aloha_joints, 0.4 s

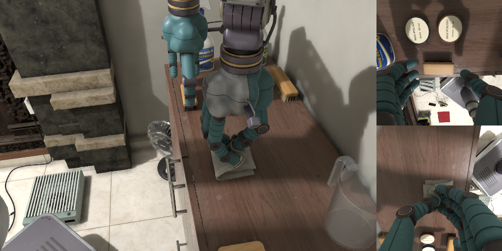R joints 42 43 18 105 -56 36 -118, 585 -469 70, -1 1 -100, -71 70 1, 3, tips 0 -15 232, 37 3 233, 0 16 237, -37 7 234. L joints -58 103 -77 65 75 70 40, 739 -217 75, 0 1 -100, -74 -67 0, 131, tips 0 81 232, 37 -78 235, 0 -78 235, -37 -78 234. Torso joints 199. Camera 97 -714 631, 58 46 -67, 59 -81 -4
[-1.011, 1.789, -1.337, 1.129, 1.306, 1.229, 0.691, 0.65, 0.000, 0.081, 0.232, 0.037, -0.078, 0.235, 0.000, -0.078, 0.235, -0.037, -0.078, 0.234, 0.733, 0.754, 0.318, 1.838, -0.972, 0.637, -2.055, 0.02, 0.000, -0.015, 0.232, 0.037, 0.003, 0.233, 0.000, 0.016, 0.237, -0.037, 0.007, 0.234, 0.199]

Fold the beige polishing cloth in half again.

[-1.010, 1.788, -1.337, 1.129, 1.304, 1.231, 0.691, 0.65, 0.000, 0.081, 0.232, 0.037, -0.079, 0.235, 0.000, -0.079, 0.235, -0.037, -0.079, 0.234, 0.766, 0.817, 0.343, 1.738, -0.927, 0.683, -2.139, 0.00, 0.000, -0.009, 0.229, 0.037, 0.002, 0.233, 0.000, 0.006, 0.233, -0.037, 0.007, 0.234, 0.199]
